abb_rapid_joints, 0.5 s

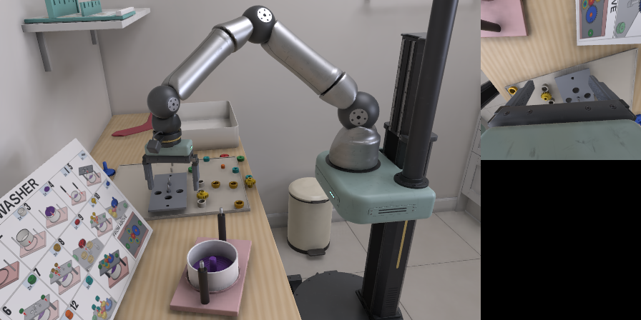R joints 21 47 52 93 -41 61 -36, 582 131 909, 0 1 -100, 98 -20 0, 110. Torso joints 484. Base. Camera 489 995 1372, -9 -90 -42, -99 11 -3
MoveAbsJ [21.2,46.7,52.5,92.8,-40.7,61.3,-35.7], vmax, fine, tool0;
g_MoveTo 110.0;
Set_torso [484.2];
Set_base [0.0,0.0,0.0];

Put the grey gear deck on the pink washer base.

MoveAbsJ [32.0,51.0,52.9,91.2,-45.0,61.3,-55.8], vmax, fine, tool0;
Set_base [0.0,0.1,0.0];
